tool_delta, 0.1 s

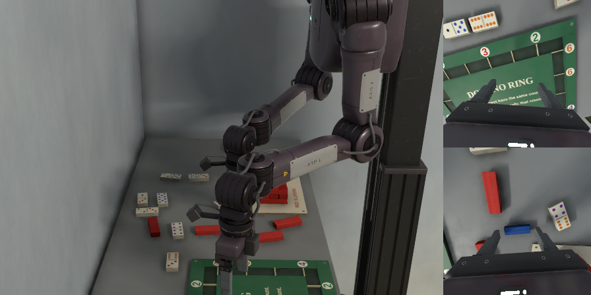R 47 782 1314, 1 100 0, -12 0 99, 75. L 30 738 970, 0 100 0, 36 0 93, 90. Base. Camera 813, 0 41 91, 100 0 0

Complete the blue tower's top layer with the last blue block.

R499500511 L500500500 B500500500
